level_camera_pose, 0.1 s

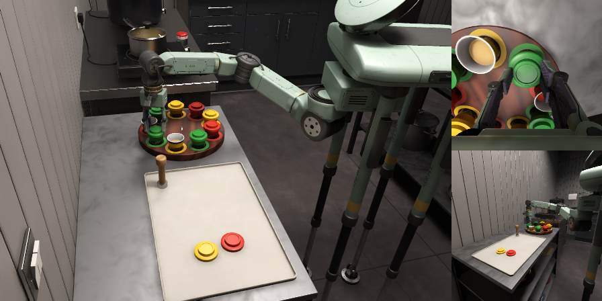R -223 759 1234, 0 100 0, -99 0 14, 45. Base. Camera 1657, 3 57 82, 100 -5 0
R444690558500600500401500514045 B500500500

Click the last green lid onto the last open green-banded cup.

R444691558500600500401500514039
